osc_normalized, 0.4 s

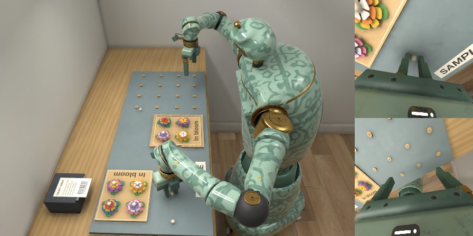R 405 -295 141, -1 -1 -100, -32 -95 1, 110. L 471 346 30, -1 0 -100, -90 -43 1, 23. Base. Camera 407 907 924, 4 -73 -68, -100 -4 -2

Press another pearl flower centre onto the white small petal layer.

[0.000, 0.000, 0.000, 0.000, 0.000, 0.000, -0.99, 0.003, -0.001, -0.025, 0.000, 0.000, 0.000, 0.58, 0.000, 0.000, 0.000]
